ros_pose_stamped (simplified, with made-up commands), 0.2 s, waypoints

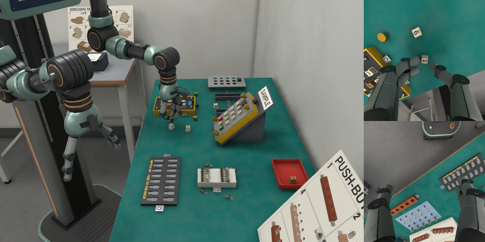R 476 -204 202, 0 0 -100, 0 100 0, 126, tips 0 -75 146, 12 74 147, -12 74 147. L 367 237 55, 0 0 -100, 4 -100 0, 18, tips 0 18 145, 12 -17 146, -12 -17 146. Base. Camera 1023 -542 679, -52 67 -54, 81 59 -4
right_pose: {position: {x: 0.4763, y: -0.2042, z: 0.2018}, orientation: {x: 0.000, y: -1.000, z: 0.000, w: 0.001}}
right_gripper: {position: 0.1261}
right_thumb: {thumb_x: 0.0000, thumb_y: -0.0749, thumb_z: 0.1456}
right_index: {index_x: 0.0115, index_y: 0.0736, index_z: 0.1467}
right_middle: {middle_x: -0.0115, middle_y: 0.0736, middle_z: 0.1467}
left_pose: {position: {x: 0.3671, y: 0.2369, z: 0.0550}, orientation: {x: -1.000, y: -0.020, z: -0.002, w: 0.002}}
left_gripper: {position: 0.0181}
left_thumb: {thumb_x: 0.0000, thumb_y: 0.0181, thumb_z: 0.1453}
left_index: {index_x: 0.0115, index_y: -0.0171, index_z: 0.1463}
left_middle: {middle_x: -0.0115, middle_y: -0.0170, middle_z: 0.1463}
base: {forward: 0.0000, left: 0.0000, turn_left: 0.000}

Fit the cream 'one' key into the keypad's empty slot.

right_pose: {position: {x: 0.4759, y: -0.2041, z: 0.2020}, orientation: {x: 0.000, y: -1.000, z: 0.000, w: 0.001}}
left_pose: {position: {x: 0.3668, y: 0.2371, z: 0.0270}, orientation: {x: -1.000, y: -0.008, z: 0.002, w: 0.001}}
left_gripper: {position: 0.0172}
left_thumb: {thumb_x: 0.0000, thumb_y: 0.0182, thumb_z: 0.1452}
left_index: {index_x: 0.0115, index_y: -0.0172, index_z: 0.1462}
left_middle: {middle_x: -0.0115, middle_y: -0.0171, middle_z: 0.1463}
base: {forward: 0.0001, left: -0.0001, turn_left: 0.000}
